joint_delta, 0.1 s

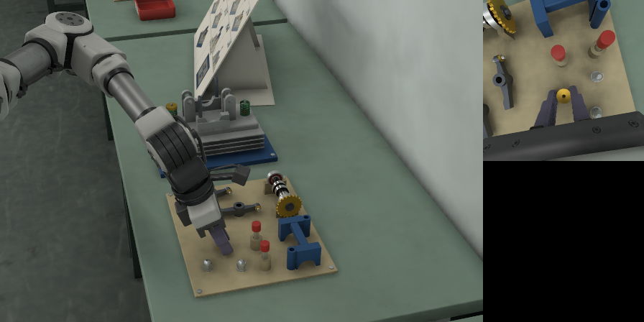R joints -45 87 105 136 123 75 106, 612 -157 871, 33 -13 -93, -38 -92 0, 23. Torso joints 686. Base. Camera 82 -1001 1695, 47 69 -55, 83 -56 -1

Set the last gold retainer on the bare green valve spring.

R499508487504485504501477
